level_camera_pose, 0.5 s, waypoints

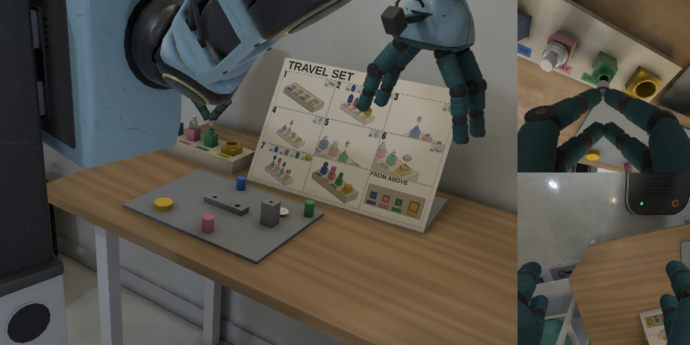R 200 212 673, 0 100 0, -69 0 73, 112, tips 19 -66 131, 19 66 131, -19 66 131, -19 -66 131. L -89 469 1381, -4 97 -25, 99 0 -15, 1, tips 19 8 131, 19 -9 131, -19 -6 130, -19 6 130. Base. Camera 1350, 2 41 91, 100 -6 0
R550553418500600500431500573112t500500500i500500500m500500500r500500500 L478617595496597475599500485001t500500500i500500500m500500500r500500500 B500500500

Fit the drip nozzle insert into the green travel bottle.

L478618595497598480599500485000t500495498i500509497m500504498r500496498
